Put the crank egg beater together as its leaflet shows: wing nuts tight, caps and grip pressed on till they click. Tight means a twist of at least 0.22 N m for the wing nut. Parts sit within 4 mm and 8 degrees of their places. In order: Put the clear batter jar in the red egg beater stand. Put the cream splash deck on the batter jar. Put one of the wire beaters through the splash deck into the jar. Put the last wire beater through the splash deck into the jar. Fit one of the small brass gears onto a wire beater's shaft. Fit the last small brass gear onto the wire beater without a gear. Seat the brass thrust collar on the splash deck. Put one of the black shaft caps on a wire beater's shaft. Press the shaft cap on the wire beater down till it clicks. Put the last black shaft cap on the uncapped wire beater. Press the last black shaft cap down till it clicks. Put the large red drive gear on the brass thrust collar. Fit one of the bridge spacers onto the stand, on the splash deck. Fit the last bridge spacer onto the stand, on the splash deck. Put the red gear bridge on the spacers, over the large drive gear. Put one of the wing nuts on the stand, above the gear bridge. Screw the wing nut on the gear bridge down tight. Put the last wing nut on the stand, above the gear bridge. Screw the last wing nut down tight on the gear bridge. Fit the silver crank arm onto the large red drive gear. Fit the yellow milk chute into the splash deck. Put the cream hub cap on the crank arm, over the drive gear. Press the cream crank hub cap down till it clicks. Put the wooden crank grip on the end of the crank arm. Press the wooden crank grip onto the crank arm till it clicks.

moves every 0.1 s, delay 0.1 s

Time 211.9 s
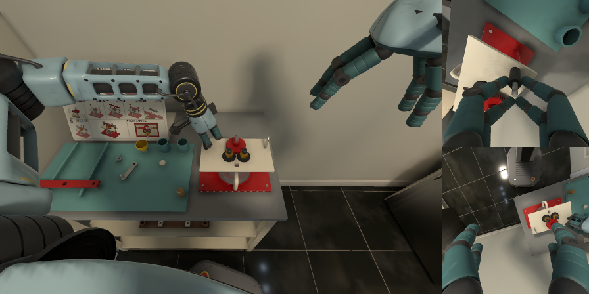C552 R555541305500600500405500530111t519434631i519566631m481566631r481434631e594497240 L491605344522597511450501587018t519517631i519482632m481491629r481509628e409539309

Lt500506500m500488502r500512502
Lt500501500i500498500m500493502
Li500500499m500496501r500504501
Lr500503501
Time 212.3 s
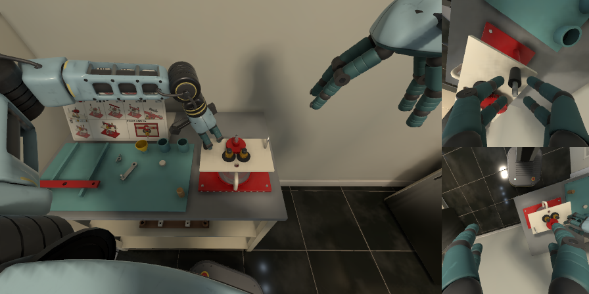C551 R555541305500600500405500530111t519434631i519566631m481566631r481434631e594497240 L491605344522597511450501587035t519525631i519475632m481478631r481522630e409539309

Lm500498500
hold
L500495499
L500487499
L497477498
L491468496500500501500
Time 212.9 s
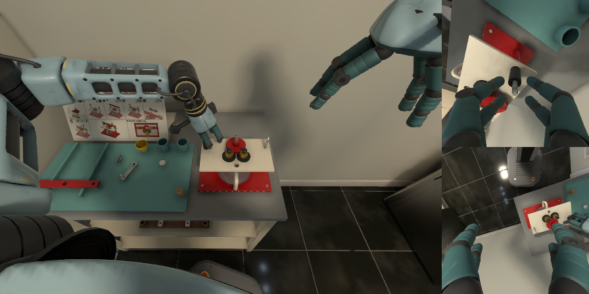C552 R555541305500600500405500530111t519434631i519566631m481566631r481434631e594497240 L491605344522597511450501587033t519525631i519475631m481475631r481525631e409539309

L476467493499499502500
L455474488498498504500
L438484484497497505500
L427493481496497506500
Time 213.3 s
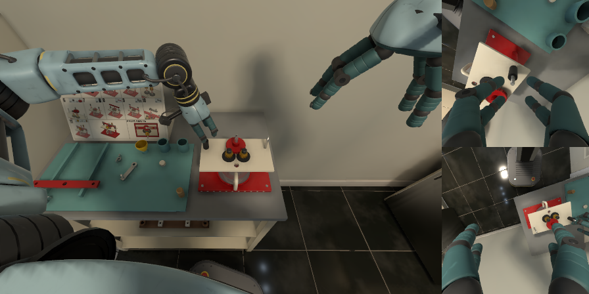C552 R554541305500600500405500530111t519434631i519566631m481566631r481434631e593497240 L485595342520597511449501586033t519525631i519475631m481475631r481525631e404537305

L422498479496496507500
L420500479495496507500
L421501479495496507500
L421501479495496507500
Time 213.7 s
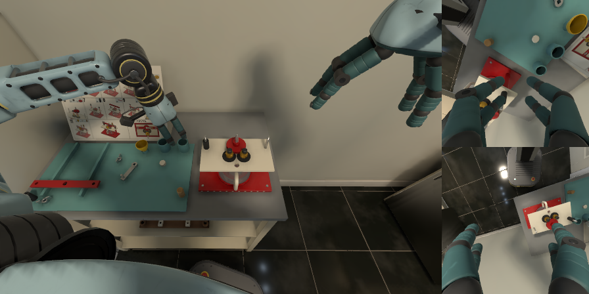C551 R555541305500600500405500530111t519434631i519566631m481566631r481434631e594497240 L462593337514599509446500584033t519525631i519475631m481475631r481525631e389543291

L421501478495496508500
L420501478495496508500e481530448
L420501478495496508500
L421501478495496507500
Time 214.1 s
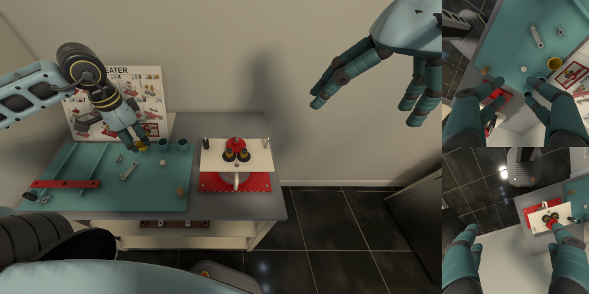C551 R555541305500600500405500530111t519434631i519566631m481566631r481434631e594497240 L437593331508600505443501582033t519525631i519475631m481475631r481525631e380552274

L421502478494496507500
L421502478494496507500e495508457
L421504478494496507500e496494458
L421508479495496508500e497482460
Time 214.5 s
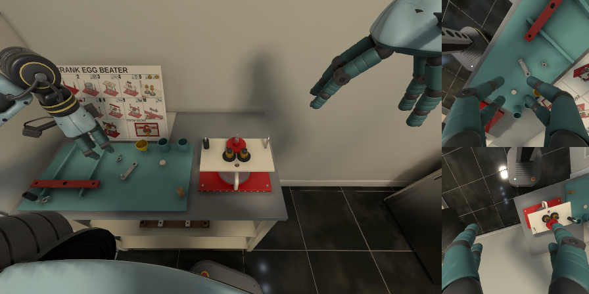C551 R555540305500600500405500530111t519434631i519566631m481566631r481434631e594497240 L413594325502600500439502580033t519525631i519475631m481475631r481525631e378560259

L421514479495496508500e498478462
L423521479496496508500
L425528480496497507500
L428534481496497507500
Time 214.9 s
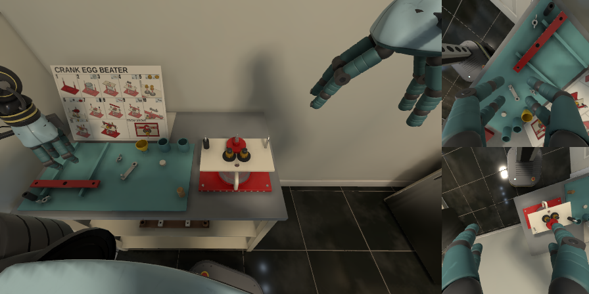C551 R555540305500600500405500530111t519434631i519566631m481566631r481434631e594497240 L388598319496600494436502577033t519525631i519475631m481475631r481525631e377554247

L429539481496497507500e502497488
L430541481496497507500e501499493
L431542481496497506500
L432542480496497506500
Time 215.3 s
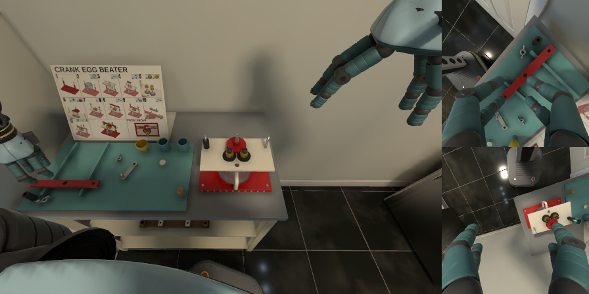C551 R555540305500600500405500530111t519434631i519566631m481566631r481434631e594497240 L366609313491599490433502575033t519525631i519475631m481475631r481525631e377553243

L435540481496497506500
L442537483497497506500e499503512
L453532486497498505500
L466526489498498504500
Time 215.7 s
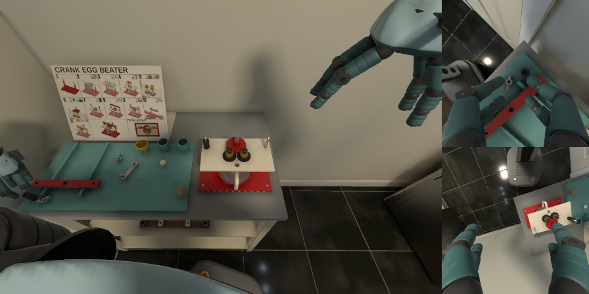C551 R555540305500600500405500530111t519434631i519566631m481566631r481434631e594497240 L346622308487598484431502572033t519525631i519475631m481475631r481525631e377553245

L478519492
hold
L495505497500500502500
hold
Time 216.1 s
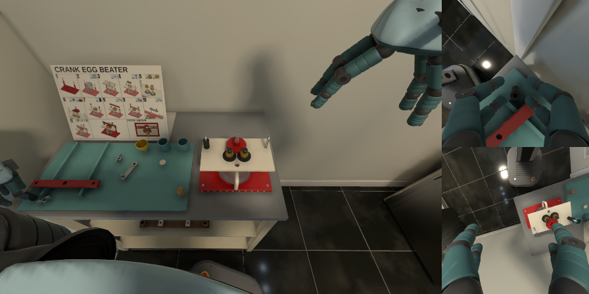C551 R555540305500600500405500530111t519434631i519566631m481566631r481434631e594497240 L337629306485597482429502571033t519525631i519475631m481475631r481525631e377554249

hold
hold
L501504499501500501500
L502508498501500502500
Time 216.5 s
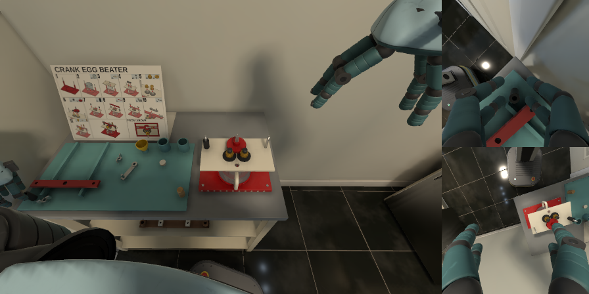C551 R555540305500600500405500530111t519434631i519566631m481566631r481434631e594497240 L337630305484597482430501571033t519525631i519475631m481475631r481525631e377554249

L502511498
L501511498
L501508498
hold
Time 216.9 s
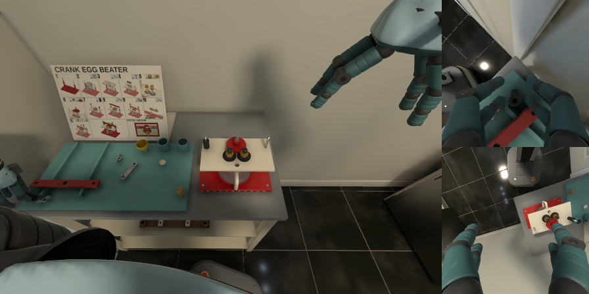C551 R555540305500600500405500530111t519434631i519566631m481566631r481434631e594497240 L337633305482597483430500571033t519525631i519475631m481475631r481525631e377554249

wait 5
L501499499
hold
hold
Lt500488500i500511500m500512500r500487500
hold
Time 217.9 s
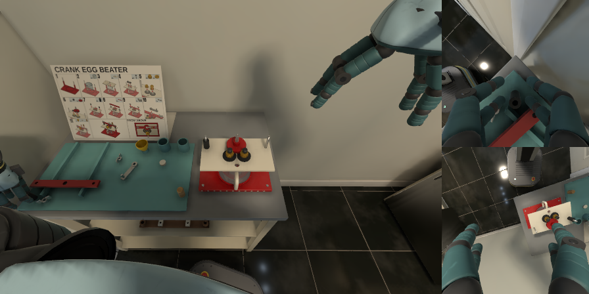C551 R555540305500600500405500530111t519434631i519566631m481566631r481434631e594497240 L337634305482597483430500571033t519525631i519475631m481475631r481525631e377554249

Lt500489500i500511500m500511500
Lt500496499i500505499m500506498r500494498
Lt500496497i500506497m500508496r500492496
L501499499t500497498r500491496
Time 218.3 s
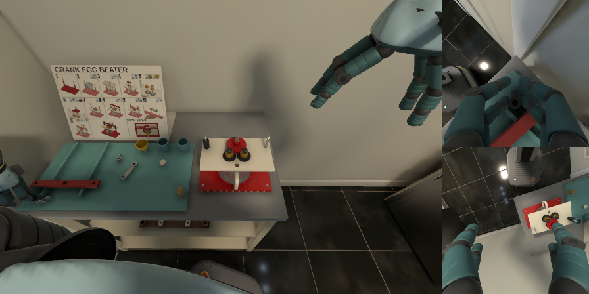C551 R555540305500600500405500530111t519434631i519566631m481566631r481434631e594497240 L337634305482597483430500571011t519513631i519485631m481484632r481515632e377554249

L501497499i500504498m500508497
L501493499r500492497
L502487499i500501500
L505479499
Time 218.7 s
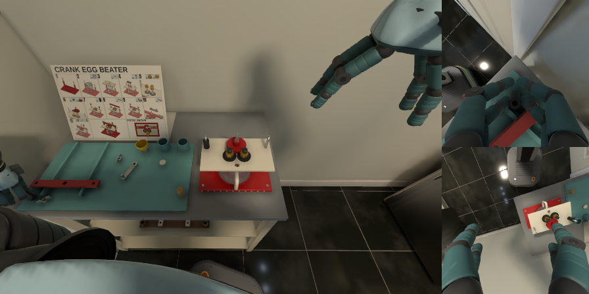C551 R555540305500600500405500530111t519434631i519566631m481566631r481434631e594497240 L337633305482597483430500571003t519510629i519491628m481484631r481515631e377554249

L516472502500502500500e501499488
L533469505500505500500
L551470508500508500500
L566472511500510500500
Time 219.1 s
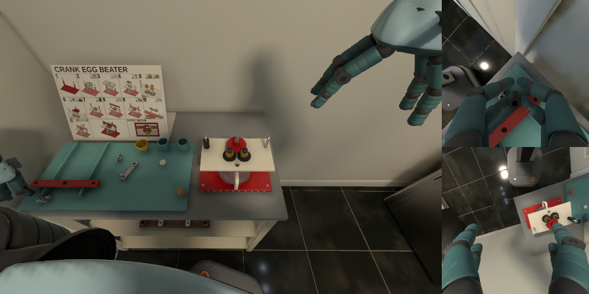C551 R555540305500600500405500530111t519434631i519566631m481566631r481434631e594497240 L341626306482597484431499572003t519510629i519491628m481484631r481515631e377553246

L575475512500511500500e501497495
L580477513500512499500e500500501
L582479513499513499500e499501509
L583479514499513499500e498501518
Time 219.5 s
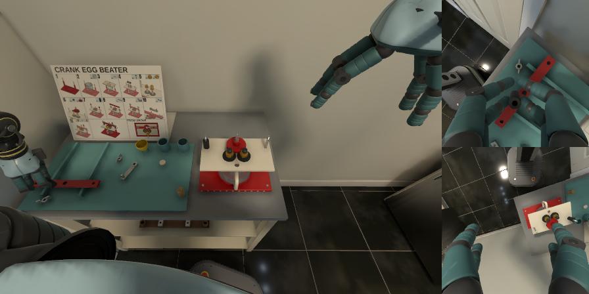C551 R555540305500600500405500530111t519434631i519566631m481566631r481434631e594497240 L362619310479597486440498580003t519510629i519491628m481484631r481515631e377552243

L583479514499513499500e497501524
L583479514500512499500e498501532
L583479514500513498500e500502541
L584479513500513498500
